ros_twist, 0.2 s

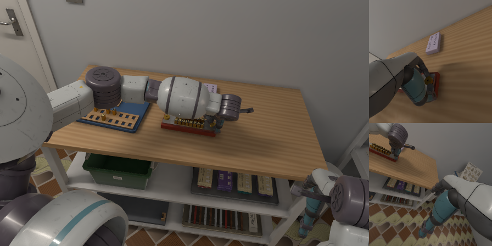R 469 -596 237, 0 0 -100, 100 0 0, 119, tips 21 -13 152, 30 130 154, 6 130 155. L 837 -219 29, 3 2 -100, -70 -71 -3, 12, tips 24 -37 133, 26 -83 135, 9 -55 93. Base. Camera 20 -418 831, 67 27 -69, 43 -90 6

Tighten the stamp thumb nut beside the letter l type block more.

right_twist: {linear: {x: 0.000, y: 0.000, z: 0.000}, angular: {x: 0.00, y: 0.00, z: 0.00}}
right_gripper: {position: 0.119}
right_thumb: {thumb_x: 0.000, thumb_y: 0.000, thumb_z: 0.000}
right_index: {index_x: 0.000, index_y: 0.000, index_z: 0.000}
right_middle: {middle_x: 0.000, middle_y: 0.000, middle_z: 0.000}
left_twist: {linear: {x: 0.000, y: 0.000, z: 0.000}, angular: {x: 0.00, y: 0.00, z: 0.00}}
left_gripper: {position: 0.000}
left_thumb: {thumb_x: 0.005, thumb_y: -0.038, thumb_z: -0.019}
left_index: {index_x: 0.010, index_y: 0.059, index_z: -0.020}
left_middle: {middle_x: 0.000, middle_y: 0.005, middle_z: -0.021}
cmd_vel: {linear: {x: 0.000, y: 0.000}, angular: {z: 0.00}}
